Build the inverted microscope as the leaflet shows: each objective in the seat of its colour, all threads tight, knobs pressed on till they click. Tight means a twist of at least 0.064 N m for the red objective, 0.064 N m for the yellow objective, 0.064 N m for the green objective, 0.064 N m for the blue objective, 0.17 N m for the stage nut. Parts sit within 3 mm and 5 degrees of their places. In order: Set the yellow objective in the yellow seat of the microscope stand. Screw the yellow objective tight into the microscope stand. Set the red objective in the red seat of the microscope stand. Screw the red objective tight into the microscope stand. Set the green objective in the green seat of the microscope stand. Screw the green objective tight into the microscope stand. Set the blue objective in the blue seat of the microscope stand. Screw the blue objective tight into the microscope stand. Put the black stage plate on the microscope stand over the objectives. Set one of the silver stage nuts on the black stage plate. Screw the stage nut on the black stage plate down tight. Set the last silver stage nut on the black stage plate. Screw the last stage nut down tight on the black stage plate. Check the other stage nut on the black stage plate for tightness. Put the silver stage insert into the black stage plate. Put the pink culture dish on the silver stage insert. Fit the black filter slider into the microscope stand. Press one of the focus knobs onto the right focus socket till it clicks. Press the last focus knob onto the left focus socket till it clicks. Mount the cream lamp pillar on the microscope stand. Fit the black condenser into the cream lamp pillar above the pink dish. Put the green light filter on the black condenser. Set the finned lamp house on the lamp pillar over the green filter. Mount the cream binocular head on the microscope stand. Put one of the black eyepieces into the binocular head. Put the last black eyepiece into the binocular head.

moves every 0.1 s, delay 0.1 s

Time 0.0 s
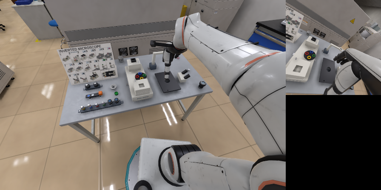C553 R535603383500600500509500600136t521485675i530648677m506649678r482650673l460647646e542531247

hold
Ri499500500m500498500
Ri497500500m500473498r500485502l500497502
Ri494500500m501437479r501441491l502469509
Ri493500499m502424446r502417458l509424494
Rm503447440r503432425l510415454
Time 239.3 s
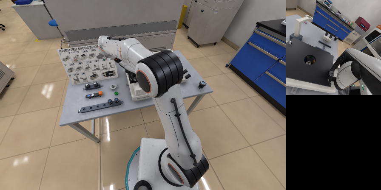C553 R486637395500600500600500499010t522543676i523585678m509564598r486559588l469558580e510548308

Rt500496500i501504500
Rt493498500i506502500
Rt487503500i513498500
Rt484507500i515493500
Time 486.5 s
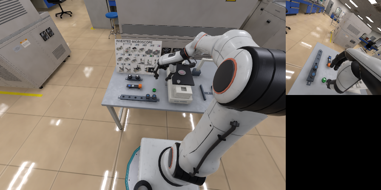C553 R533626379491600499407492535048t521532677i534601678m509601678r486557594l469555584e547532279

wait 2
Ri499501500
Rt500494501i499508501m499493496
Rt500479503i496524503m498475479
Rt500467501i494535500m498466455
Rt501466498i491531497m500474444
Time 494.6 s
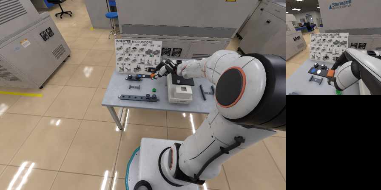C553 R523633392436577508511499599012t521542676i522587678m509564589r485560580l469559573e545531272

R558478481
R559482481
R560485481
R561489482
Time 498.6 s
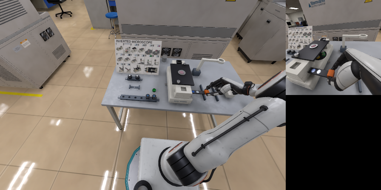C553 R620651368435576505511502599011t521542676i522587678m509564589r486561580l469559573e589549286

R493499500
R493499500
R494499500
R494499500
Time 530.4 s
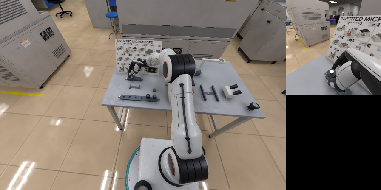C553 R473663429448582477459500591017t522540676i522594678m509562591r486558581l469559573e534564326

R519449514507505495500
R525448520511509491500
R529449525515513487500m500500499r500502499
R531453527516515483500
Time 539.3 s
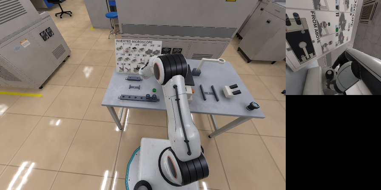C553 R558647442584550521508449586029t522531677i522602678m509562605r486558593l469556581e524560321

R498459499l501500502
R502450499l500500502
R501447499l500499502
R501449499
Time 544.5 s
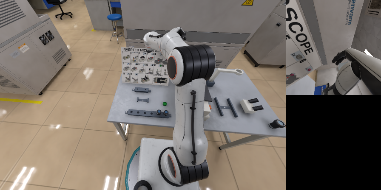C553 R581602432581558494531465588102t521504677i533627678m508628678r486557594l469555585e537546305

R562506474484515515500t500512500i500489500m500488500
R560510472483511520500t500510500i500488500m500488500
R559515470484508524500t500510500i500488500m500488500
R557517472486503528500t500509500i500488500m500488500
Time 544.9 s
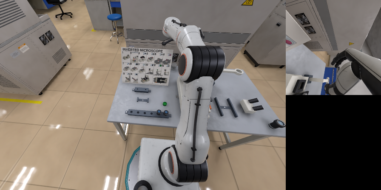C553 R606607419560571464554498584072t521519677i533612678m508612678r486557594l469555585e549550310

R553519476489498532500t500509500i500488500m501488500
R550517481496493532500t500509500i500494500m501490500
R549515486503489530500t500510500i500495500m500495500
R551512490509487527500t500502499m500498499
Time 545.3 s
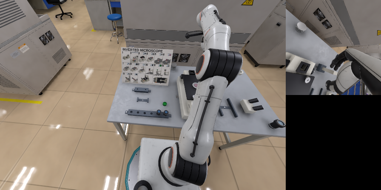C553 R626616409526585455541533585047t521531677i533600678m509598678r486557594l469555585e568555311

R553510494515487524500t500499500i500499500m500499500
R557508495520489519500t500503500i500498500
R562507493524491514500t501513498i500494499m500495499r500501498l501500498
R555507493522495509500t500501500i500499500m500499500r500501500l501500500
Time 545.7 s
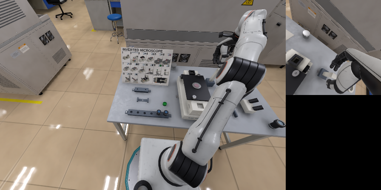C553 R648621408502597478514522597040t521535676i533597678m509596678r486557594l469555585e587562306

R542508493517499505500t500499500m500501500r500500501
R523509496511500502500l500500501
R510510497
R502507499502500500500
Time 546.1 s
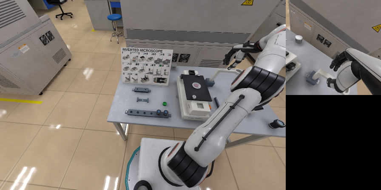C553 R664625407495600499509501600038t521537676i533596678m509596678r486557594l470555585e594564302

R499505500
Rt500500501
hold
R499499499
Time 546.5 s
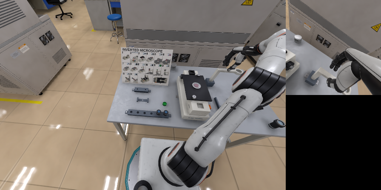C553 R664627407495600500509500600038t521536677i533596678m509596678r486557594l470555585e594564302

hold
hold
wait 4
R497498499
R496498499
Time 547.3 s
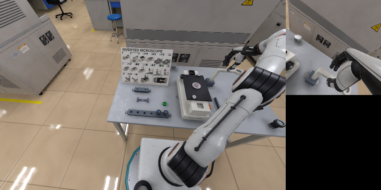C553 R664627407495600500509500600038t521537677i533596678m509596678r486557594l470555585e594564302

hold
R498499499
hold
hold
R499508499
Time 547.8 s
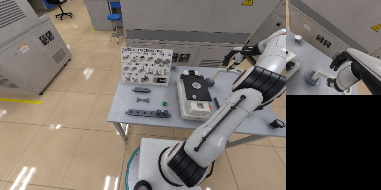C553 R663627407495600500509500600038t521537677i533596678m509596678r486557594l470555585e594563302

R498516499500501500500
R498519499
R498514499
R499508499
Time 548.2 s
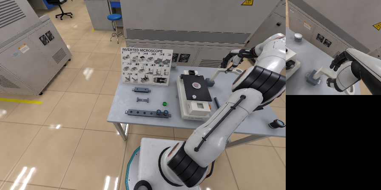C553 R663634407495600500510501599038t521537677i533596678m509596678r486557594l470555585e594563302

hold
hold
Rt500504500i500497500m500498500
R499499499t500506500i500495500m500495500
Rt500506500i500495500
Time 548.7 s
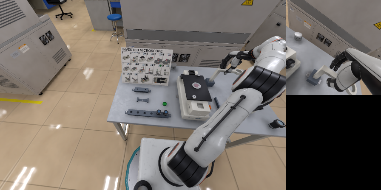C553 R663635407495600500510501599037t521537677i533596678m509596678r486557594l470555585e594563302

Rt500506500i500494500m500495500
Rt500505500i500495500m500495500
Rt500505500i500494500m500495500
Rt500500499i500494499m500495500
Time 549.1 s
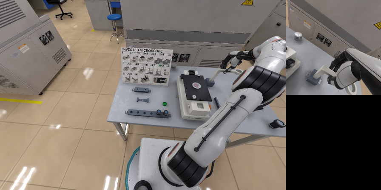C553 R663635407495600500510501599021t521545677i533587678m509588678r486557594l470555585e594563302

Ri500499499m500495500
Rt500509498i500497499m500498499r500500499
Rt502524493i499492497m499494496r500500496l501501497
Rt504535488i498485495m499488494l501501496
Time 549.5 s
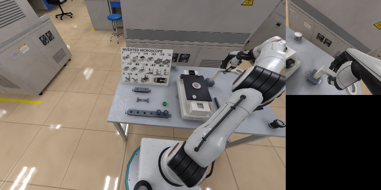C553 R663635407495600500510501599018t521546677i534585678m509586678r486557593l470555584e594563302

Rt504535487i497483494m499485493r500500496
Rr500500496l501501496
Rr500500496
Rr500501496l500501497
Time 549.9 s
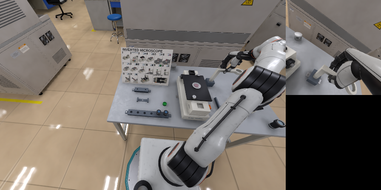C553 R663635407495600500510501599016t521549676i534585678m509586677r486557588l470557579e594563302

Ri497482494r500501496l500501497
hold
R499497499r499501496l500501497
R499490499
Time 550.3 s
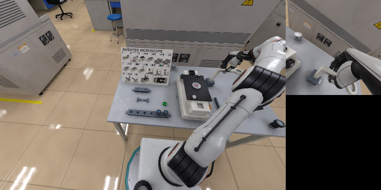C553 R663635407495600500510501599016t521549676i534585678m509586677r486558583l470558575e594563302

R500481499r499501497l500501497
R501471499
R500465499r500502499
R494463498500501499500
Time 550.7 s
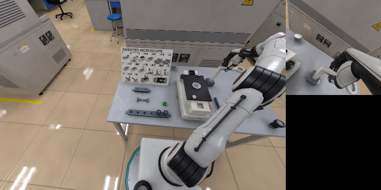C553 R663627407495600500510500599016t521549676i534585678m509586677r486559580l469559572e593563301

R487464497500504499500
R477466496500511500500
R470469495500518500500
R467473494500523499500
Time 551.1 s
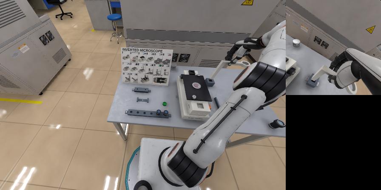C553 R658615406496600501519500598016t521549676i534585678m509586677r486560580l469559572e588556298

R468477494499526498500
R469479495499527499500
R469481496499526499500
R469482495499526499500
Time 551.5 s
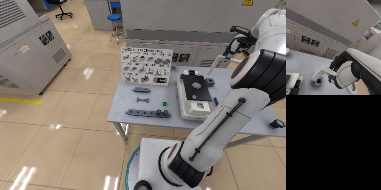C553 R645606404497600502553500585016t521549676i534585678m509586677r486560580l469559572e571542290

R468483495498526499500
R466483494498529499500
R463483494498532499500
R461484494497533499500
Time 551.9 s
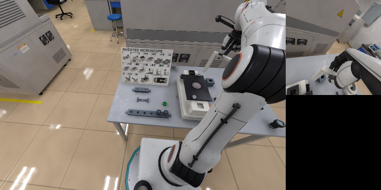C553 R630598401499600503587500550016t521549676i534585678m509586678r486560580l469559572e558537286

R460485494497532499500
R457488494497531500500
R455490493497528501500
R460497494497519501500
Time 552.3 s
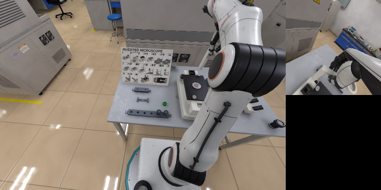C553 R613592399501600502600499504016t521549676i534585678m509586677r486560580l469559572e553539292

R469503495497510501500
R482508496498504501500
R492509498498501501500
R498507499
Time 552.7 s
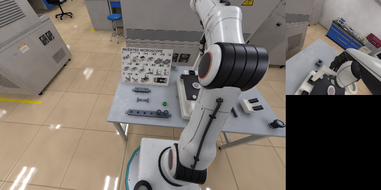C553 R602594397501600501599499490016t521549676i534585678m509586678r486560580l469559572e550539293

R500504499499500501500
Rt505533487m499484492r500501499
hold
hold
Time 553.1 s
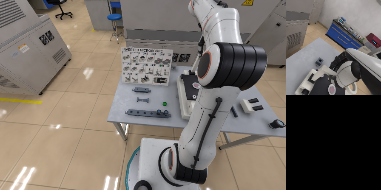C553 R601596397501600500599499490016t521549676i534585678m510586677r486560580l469559572e550539294

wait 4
R501498499
hold
hold
R500498498
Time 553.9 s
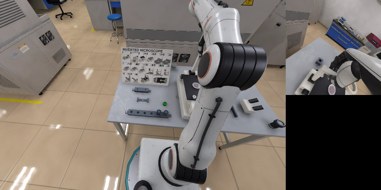C553 R602596397500600500599500490016t521549676i534585678m510586677r486561579l469559572e550539294

hold
hold
R500499499501501500500
R499501499
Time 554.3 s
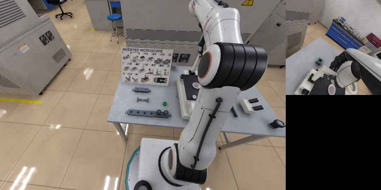C553 R602597397500600500599500489016t521549676i534585678m510586677r486561579l469559572e550539294

R499502498501501500500
R499501498502501499500
R500500499
hold
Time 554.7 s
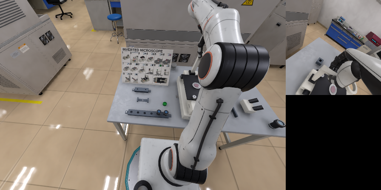C553 R601598397501600502599499488016t521549676i534585678m510586677r486561579l469559572e550539293

hold
Rt506533487i496482493
hold
hold
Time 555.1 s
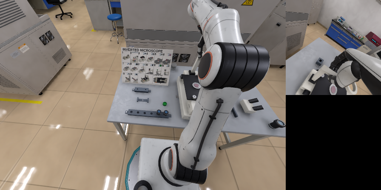C553 R601598397501600502599499488016t522548676i533585678m510586677r486561579l469559572e550539293

hold
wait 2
R500498499500501501500
R500499499
R500502498500500500500
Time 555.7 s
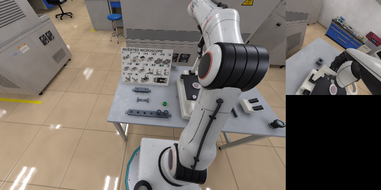C553 R601598397500600502599500487016t522548676i533586678m510585677r486561579l469559572e550539293

R500503498
R499504499
R500506500
R500498499
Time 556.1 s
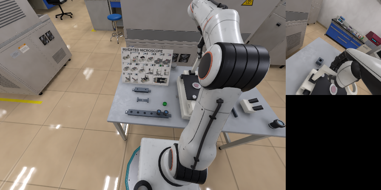C553 R601599397501600503599499487015t522548676i533585678m510585677r486561579l469559572e550539293

hold
hold
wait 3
R500497499
R500495499
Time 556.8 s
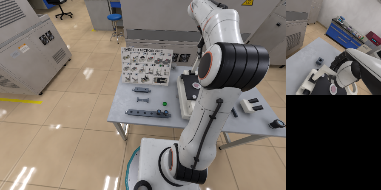C553 R601599397501600502599500487015t522548676i533585678m510585677r486561579l469559572e550539293

R500494499
R500494499t504533487m498485493
hold
hold
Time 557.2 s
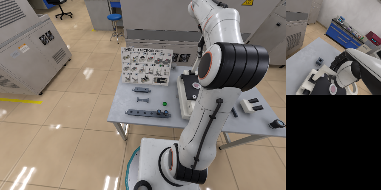C553 R601597397501600502599500487015t522548676i533585678m508585677r486561579l469559572e550539293

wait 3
R500498499501499500500
R500499499501497500500
R501499498501497500500
R501499499501497501500
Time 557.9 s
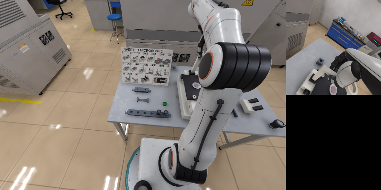C553 R601598397501600503600500491015t522548676i533585678m508585677r486561579l469559572e550538291

hold
hold
hold
hold
R500499498
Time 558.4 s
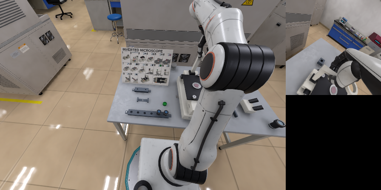C553 R601598397500600504600501492015t522548676i533585678m508585677r486561579l469559572e550538291

R500499498501500499500
R499499499
R499499499t503533487m500486494
R500502499
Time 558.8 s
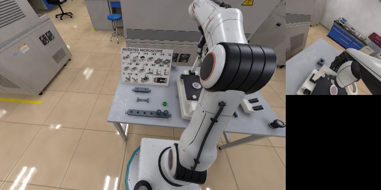C553 R601599397501600504600500492016t521548676i533585678m509585677r486561579l469559572e550537290

R500503499
R500504499
R500506499
R500498499
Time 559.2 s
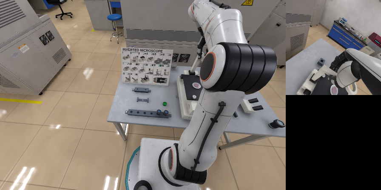C553 R601599397501600505600499492015t520549676i533585678m509586677r486561579l469559572e550537290

hold
hold
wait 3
R500496499
R500494499
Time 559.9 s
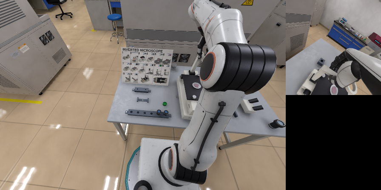C553 R601599397501600504600500492015t521549676i533585678m509586677r486561579l469559572e550537290

R500494499
R500494499t505532488m498484493
hold
hold
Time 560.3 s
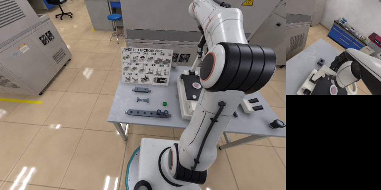C553 R601598397501600504600500492016t521548676i533585678m508585677r486561579l469559572e550537290

hold
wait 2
R501498499500501500500
R501499499499502501500
hold
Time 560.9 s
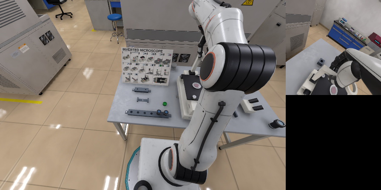C553 R601598397501600504600500492015t521548676i532585678m508585677r486561579l469559572e550538291

R500499499499501500500
R500497499499501500500
hold
hold
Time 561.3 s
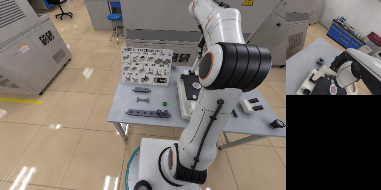C553 R601598397500600503599500489015t521548676i532585678m508585677r486561579l469559572e550538292

hold
R500499499
R500499499500499500500
R500499499
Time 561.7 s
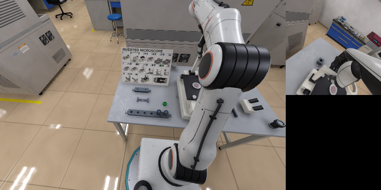C553 R601598397500600502599500490015t521548676i532585678m508585677r486561579l469559572e550539293

R500499499500499500500
R500500499
R500502498
R500503498
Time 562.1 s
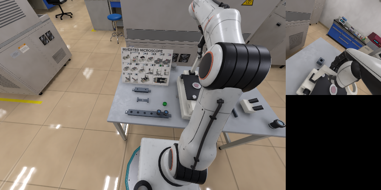C553 R601599397500600502600501491015t521548676i532585678m508585677r486561579l469559572e550538292

R500503499
R500503499
R500503499
R500503499
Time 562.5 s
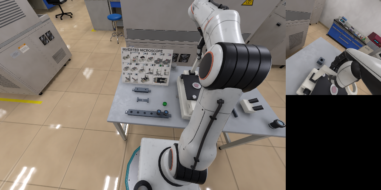C553 R601601397500600502600500491015t521548676i532585678m508585677r486561579l469559572e550538292

R500503499t503532487i498482493m500485493
R500504499
R500503499
R500503499
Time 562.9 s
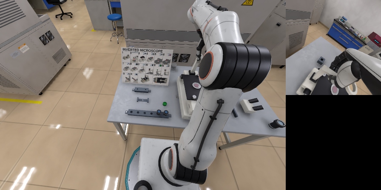C553 R601604397500600502600500491016t521548676i533585678m509585677r486561579l469559572e550538292

R500503499
R500504498
R500504498
R500503499
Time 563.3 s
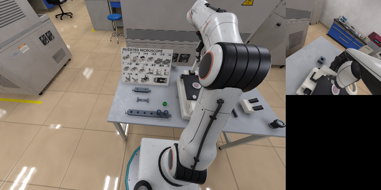C553 R601606397500600502600500491016t521548676i533585678m509585677r486561579l469559572e550538292

R500503499
R500503499
R500503499
R500503499
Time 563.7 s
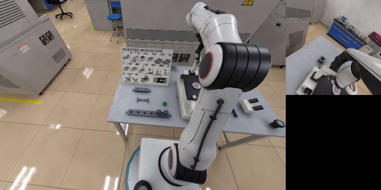C553 R601608397500600502600500491016t521548676i533585678m509585677r486561579l469559572e550539292

R500504499
R500504499
R500503499
R500503499
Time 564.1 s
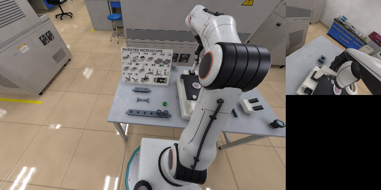C553 R601611397500600502600500491016t521548676i533585678m509585677r486561579l469559572e550539293

R500504499
R500504499
R500503499
R500498499
